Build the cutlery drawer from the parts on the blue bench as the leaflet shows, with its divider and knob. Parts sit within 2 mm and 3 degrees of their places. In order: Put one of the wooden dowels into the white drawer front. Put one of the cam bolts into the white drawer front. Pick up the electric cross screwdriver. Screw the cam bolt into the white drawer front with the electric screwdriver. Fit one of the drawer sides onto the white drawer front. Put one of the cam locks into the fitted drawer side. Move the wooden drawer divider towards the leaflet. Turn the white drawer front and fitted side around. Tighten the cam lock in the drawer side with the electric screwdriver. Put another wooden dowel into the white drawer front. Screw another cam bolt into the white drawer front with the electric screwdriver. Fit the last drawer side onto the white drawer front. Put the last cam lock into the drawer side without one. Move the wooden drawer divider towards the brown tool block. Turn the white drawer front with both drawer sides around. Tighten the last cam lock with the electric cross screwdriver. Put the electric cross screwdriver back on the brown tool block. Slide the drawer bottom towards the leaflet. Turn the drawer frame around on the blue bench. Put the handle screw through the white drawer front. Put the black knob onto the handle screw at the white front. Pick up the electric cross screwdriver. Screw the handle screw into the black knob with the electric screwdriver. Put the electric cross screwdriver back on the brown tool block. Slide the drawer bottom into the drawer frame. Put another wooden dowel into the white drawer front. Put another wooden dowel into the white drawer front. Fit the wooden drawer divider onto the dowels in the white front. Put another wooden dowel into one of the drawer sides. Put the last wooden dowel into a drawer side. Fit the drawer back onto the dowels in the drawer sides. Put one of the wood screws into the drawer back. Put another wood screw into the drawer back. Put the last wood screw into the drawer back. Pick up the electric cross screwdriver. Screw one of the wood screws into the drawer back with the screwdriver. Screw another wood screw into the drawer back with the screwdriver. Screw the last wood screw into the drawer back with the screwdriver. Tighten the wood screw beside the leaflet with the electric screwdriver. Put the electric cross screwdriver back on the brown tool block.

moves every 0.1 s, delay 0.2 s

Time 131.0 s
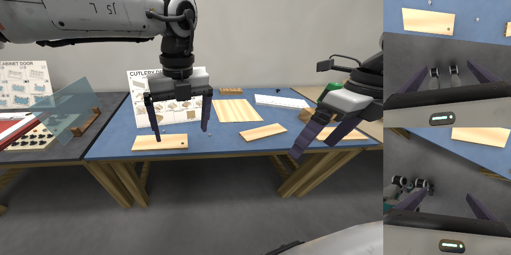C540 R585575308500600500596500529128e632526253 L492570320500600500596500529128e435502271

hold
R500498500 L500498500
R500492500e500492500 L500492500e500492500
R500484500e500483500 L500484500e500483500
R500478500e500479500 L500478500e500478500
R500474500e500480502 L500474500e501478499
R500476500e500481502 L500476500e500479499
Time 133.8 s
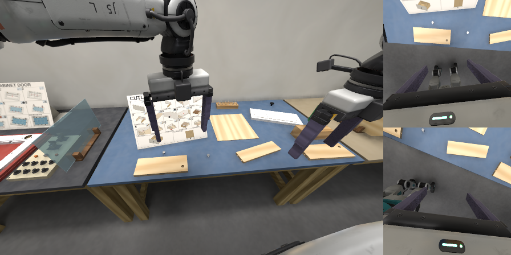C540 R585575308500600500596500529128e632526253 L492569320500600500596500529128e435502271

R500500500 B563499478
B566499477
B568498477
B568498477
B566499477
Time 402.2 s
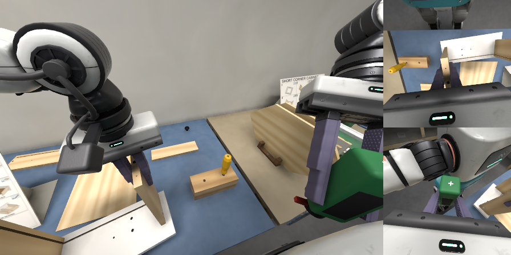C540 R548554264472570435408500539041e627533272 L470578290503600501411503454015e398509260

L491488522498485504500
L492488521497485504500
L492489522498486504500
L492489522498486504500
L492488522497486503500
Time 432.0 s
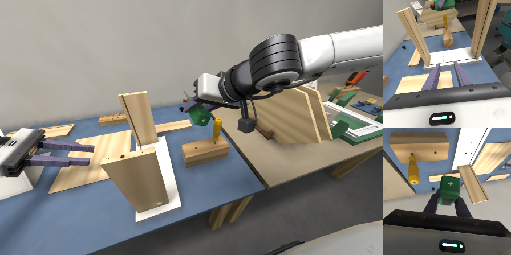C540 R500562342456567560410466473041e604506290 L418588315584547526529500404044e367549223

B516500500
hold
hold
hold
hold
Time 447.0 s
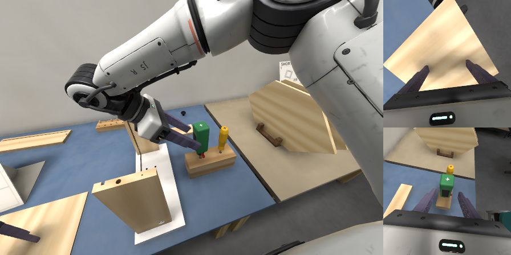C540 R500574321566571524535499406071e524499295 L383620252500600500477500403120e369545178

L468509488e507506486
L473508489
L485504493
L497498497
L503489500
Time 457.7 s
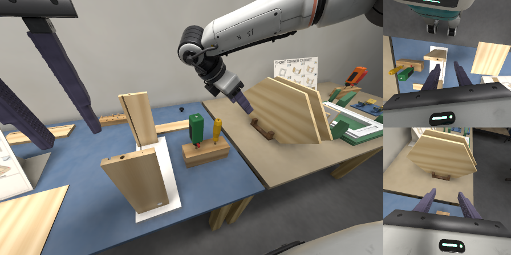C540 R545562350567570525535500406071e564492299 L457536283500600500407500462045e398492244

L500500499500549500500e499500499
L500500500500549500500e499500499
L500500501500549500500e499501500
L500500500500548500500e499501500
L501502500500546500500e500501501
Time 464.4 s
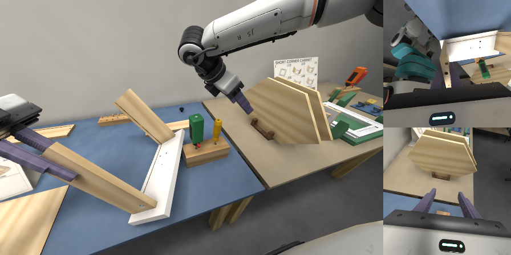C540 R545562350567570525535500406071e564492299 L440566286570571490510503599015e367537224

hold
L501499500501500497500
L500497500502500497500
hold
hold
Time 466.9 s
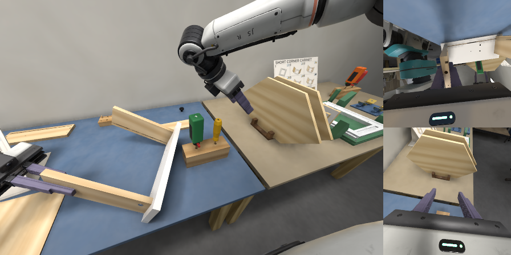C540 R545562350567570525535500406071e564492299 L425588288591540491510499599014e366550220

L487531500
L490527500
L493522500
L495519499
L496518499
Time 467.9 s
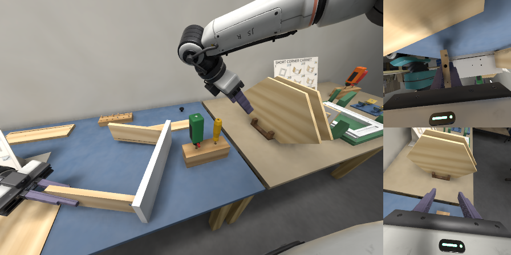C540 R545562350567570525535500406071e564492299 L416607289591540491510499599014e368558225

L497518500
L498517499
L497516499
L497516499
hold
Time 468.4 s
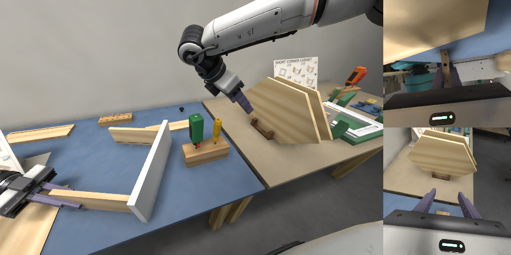C540 R545562350567570525535500406071e563492299 L415612290591540491510499599015e369560227

hold
hold
L498516499500501504529
hold
L498516499501501503500
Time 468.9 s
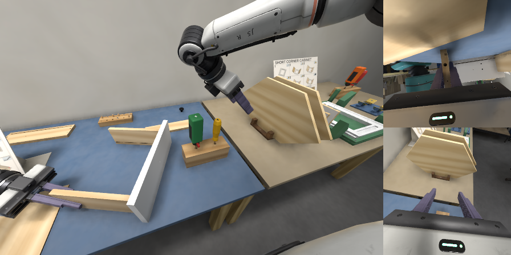C540 R545562350567570525535500406071e563492300 L415612290590542491510499599015e369560227

hold
hold
hold
L499498499
L488492501
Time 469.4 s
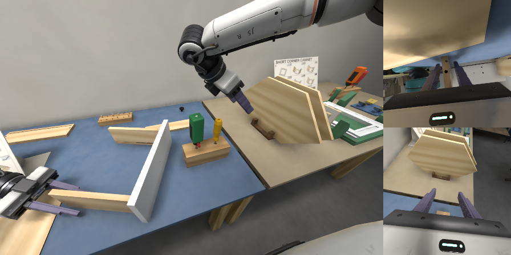C540 R545562350567570525535500406071e564492299 L415616289589544491511499599044e369560227

L477484503
L467476504
L462473504
L466476503
L475482502
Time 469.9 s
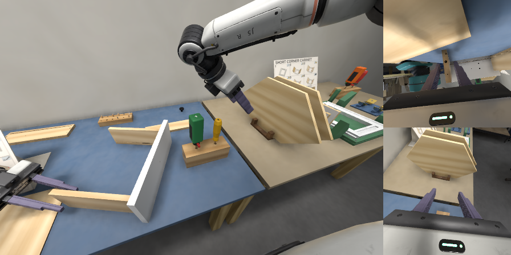C540 R545562350567570525535500406071e564492299 L401607291589544491511498599044e370557231

L487490501
hold
hold
L500501500
hold
hold
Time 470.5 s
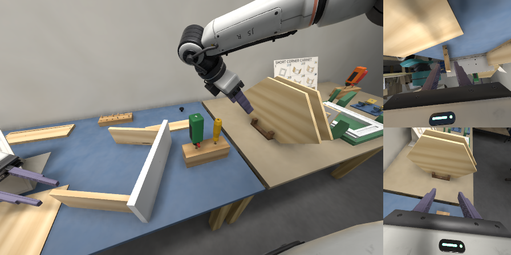C540 R545562350567570525535500406071e564492299 L394601292589544491511499599044e371556235

hold
L505489497
L510476493e490485481
L514463489
L518457487
L519454486
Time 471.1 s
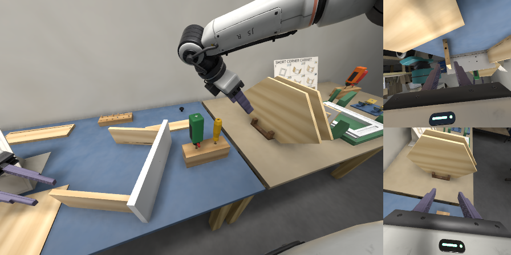C540 R545562350567570525535500406071e564492299 L398592289589545491511499599044e368551227

L519453485
L519453486
L518455487
L515464489
L511474492
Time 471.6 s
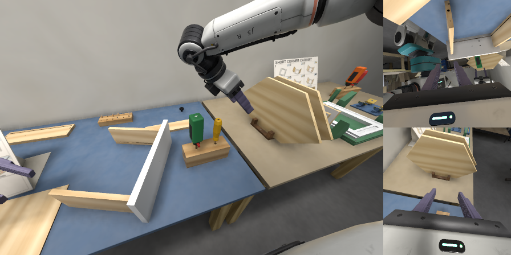C540 R545562350567570525535500406071e564492299 L408567281589545491511499599044e365544214

L505487496
L501496499
L500499500
hold
B501500500
B510500500
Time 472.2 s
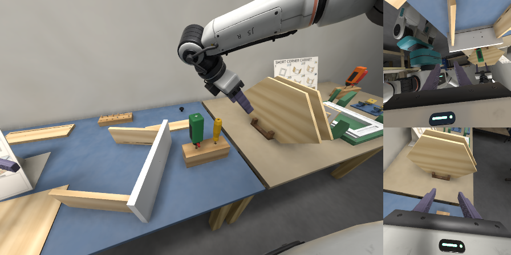C540 R545562350567570525535500406071e564492299 L411560279589544491511499599044e365542212

B522500500
B531500500
B528500500
B515500500
hold
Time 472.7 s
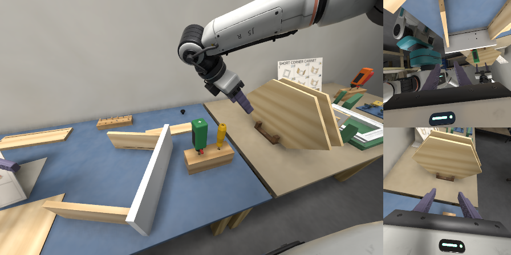C540 R545562350567570525535500406071e564492298 L411560279589544491511499599044e365542212

L501499497 B499500500
B501500500
B503500500
B505500500
B506500500
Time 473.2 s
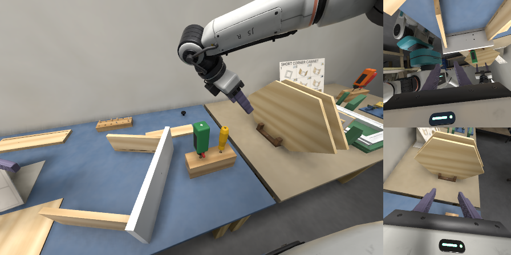C540 R545562350567570525535500406071e564492299 L411560279589544491511499599044e365542212

B506500500
B507500500
B508500500
B509500500
B509500500
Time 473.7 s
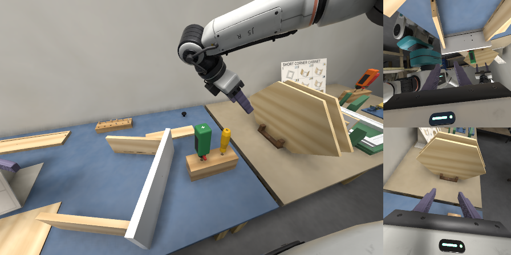C540 R545562350567570525535500406071e564492299 L411560279589544491511499599044e365542212

B509500500
B510500500
B510500501
B510500501
B511500500
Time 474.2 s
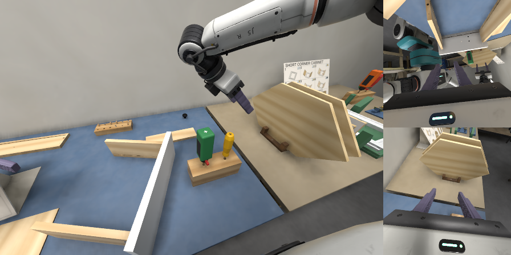C540 R545562350567570525535500406071e564492299 L411560279589544491511499599044e365542212

B511500499
B510500500
B510500500
B510500500
B510500500
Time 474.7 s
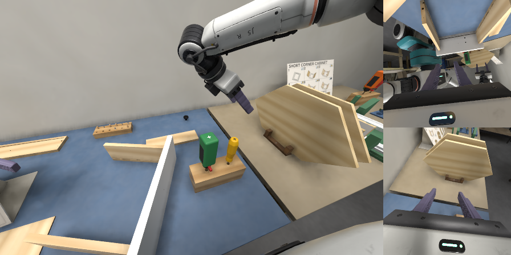C540 R545562350567570525535500406071e564492299 L411560279589544491511499599044e365542212

B509500500
B508500500
B508500500
B507500500
B506500500
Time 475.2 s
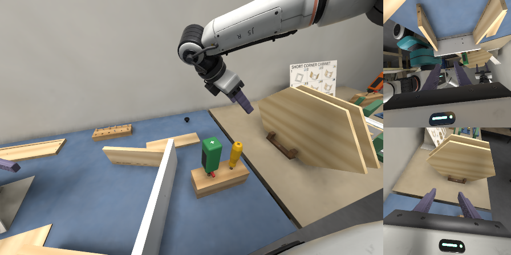C540 R545562350567570525535500406071e564492299 L411560279589544491511499599044e365542212

B505500500
B505500500
B504500500
B503500500
hold
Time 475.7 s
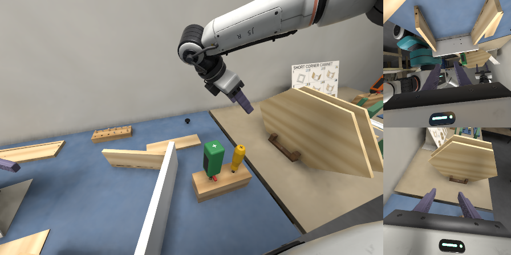C540 R545562350567570525535500406071e564492299 L411560279589544491511499599044e365542212

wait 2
B501500500
B503500500
B504500500
B504500500
B504500500
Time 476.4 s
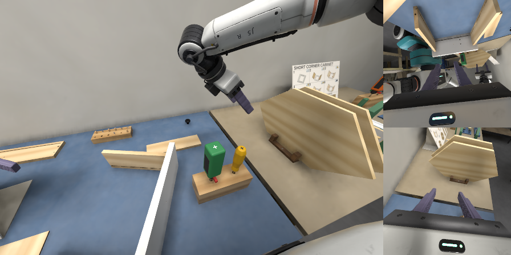C540 R545562350567570525535500406071e564492299 L411560279589544491511499599044e365542213

B504500500
B505500500
B505500500
B505500500
B505500501
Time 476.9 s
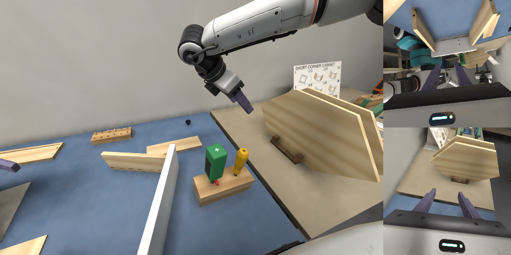C540 R545562350567570525535500406071e564492299 L411560279589544491511499599044e365542213

B504500501
B503500500
B503500499
hold
B501500500
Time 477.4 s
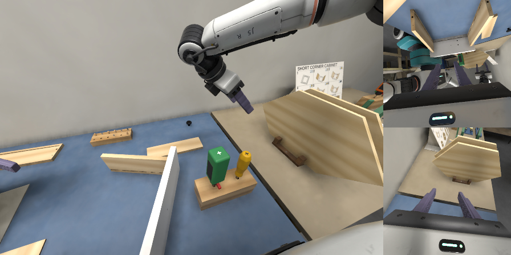C540 R545562350567570525535500406071e564492299 L411560279589544491511499599044e365542213

hold
hold
L500501502501500501476
L501505511506501504500
L502510521511501507500
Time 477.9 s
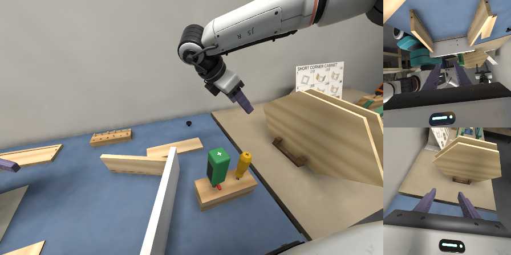C540 R545562350567570525535500406071e564492299 L411560279589545491511498599044e365542212

L503513527513501509500
L502514529515502510500
L502514530516502510500
L502515531515502510500
L502515531515503511500
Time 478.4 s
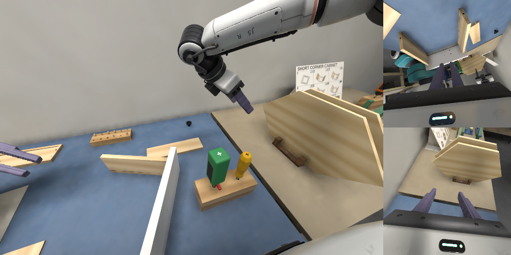C540 R545562350567570525535500406071e564492299 L413567293580559501517475595020e366542219

L502514531515503512500
L502513530514503512500
L502513530514503512500e503497511
L502514530513503512500e503497511
L501514530513504513500e504498512
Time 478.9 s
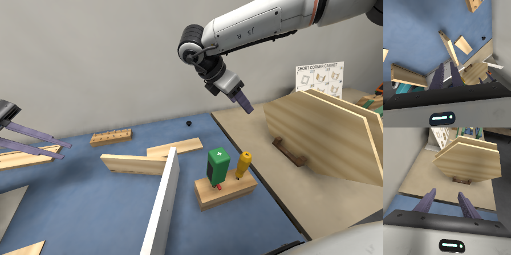C540 R545562350567570525535500406071e564492299 L414575310567573514531456584020e367542227

L501514530512505513500e505498514
L501513530512505514500
L501512530511505514500
L501512530511505514500
L501513530511505514500
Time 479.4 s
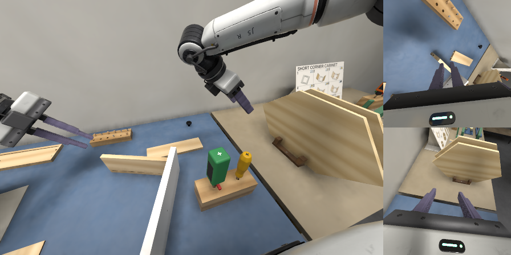C540 R545562350567570525535500406071e564492299 L415582327549583527550448569020e371541236

L501513529510506515500
L501513529509506515500
L500512530508505515500
L500512530508506516500
L501512530508506516500
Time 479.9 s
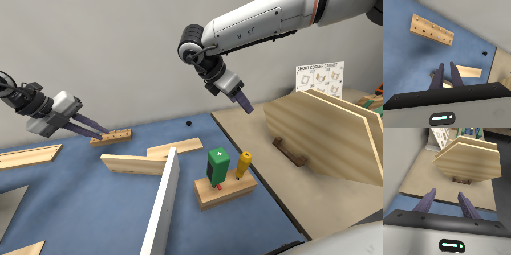C540 R545562350567570525535500406071e564492299 L416589343529588538571454553020e376540246

L501511529507506516500
L501511529506506516500
L500511530506506517500
L500512530505506517500
L501512529505506517500
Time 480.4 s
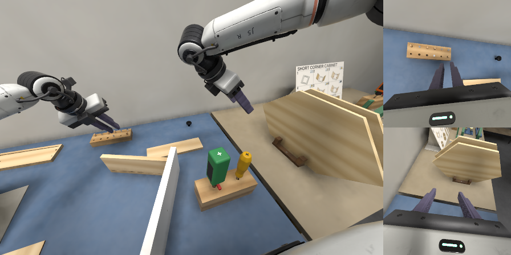C540 R545562350567570525535500406071e564492299 L416595360507588547588473538020e385540258

L501511528504506517500
L500510526504505516500
L500508522504504513500
L500505512502502508500
hold
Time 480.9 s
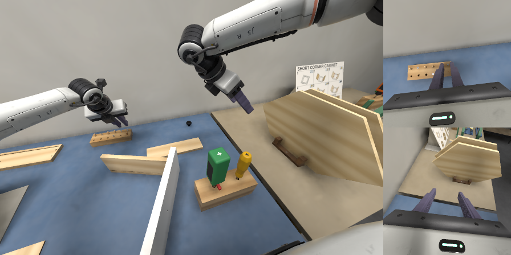C540 R545562350567570525535500406071e564492299 L417601374487583553596498527020e397541269

hold
hold
hold
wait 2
L499509503
L499518506500501499500
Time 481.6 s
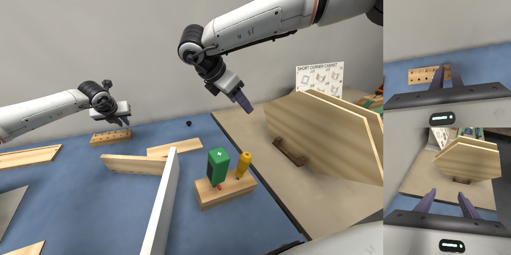C540 R545562350567570525535500406071e564492299 L417601375485583554596500527020e399541269

L500519505
L500513503500500500500
L499510501
L499508501
L500505501
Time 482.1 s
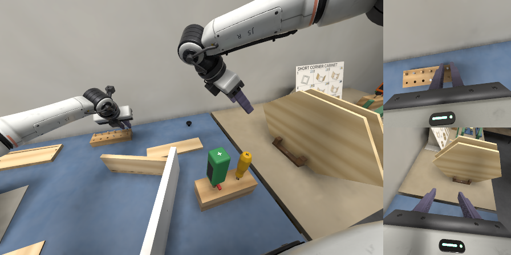C540 R545562350567570525535500406071e564492299 L416609377486583554597500526020e401545271

hold
hold
L500500500500500500480
hold
hold
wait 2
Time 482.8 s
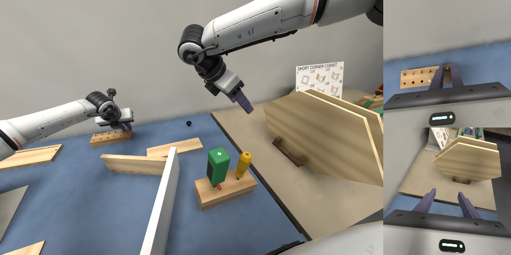C540 R545562350567570525535500406071e564492299 L416611378486583554597500526020e401546271

hold
hold
hold
L500492500
L500483500
L500480499
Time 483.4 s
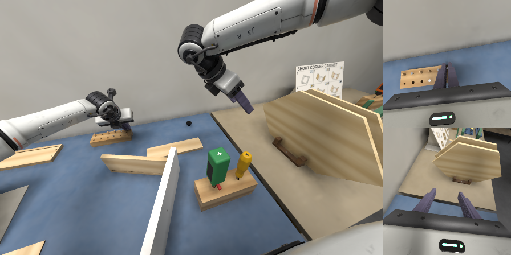C540 R545562350567570525535500406071e564492299 L416610378486583554597500526007e401545271

L501481498500500499500
L505484489500498494500
L511485479500497489500
L516484471499496485500e475492480
L519483467499496482500e473492476
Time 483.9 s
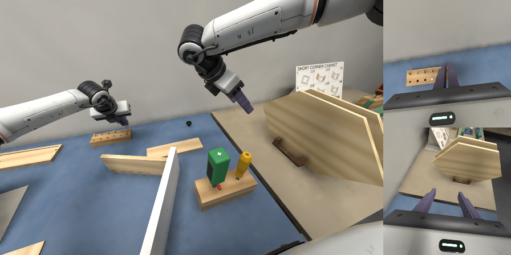C540 R545562350567570525535500406071e564492299 L418601374489584554596494528007e395540267

L520482465498496482500e475496476
L520482465497495482500e477499475
L520482465496495481500
L520481465496496481500
L520481465496496482500
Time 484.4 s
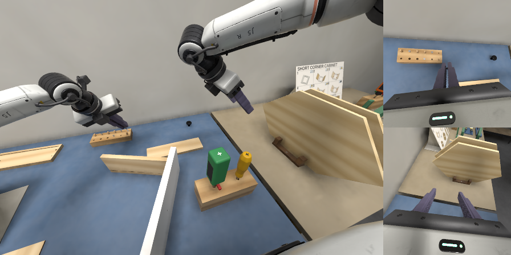C540 R545562350567570525535500406071e564492299 L428591356512585552586465537007e382538254

L520482464495495482500
L520484464494496482500
L520487465493496482500
L520494466493496482500
L519502466493497483500
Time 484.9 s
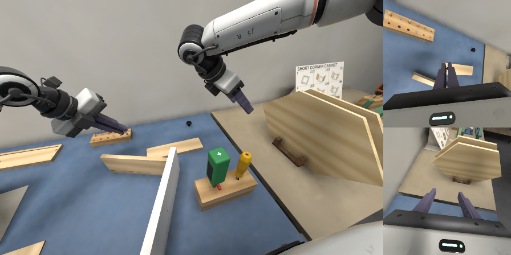C540 R545562350567570525535500406071e564492299 L437582338533581548569445546007e375539244

L518511466492497483500
L519517466491497483500e491511476
L519520466491497483500
L518521466491497484500
L518520466490498484500
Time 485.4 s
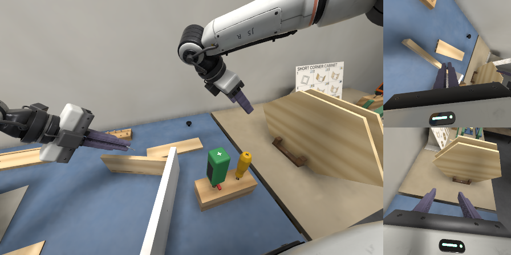C540 R545562350567570525535500406071e564492299 L448585317557572539543433561007e368546228

L517520466489498484500
L517520466489498485500
L517520466489499486500
L518520466489500485500
L517520466488500486500
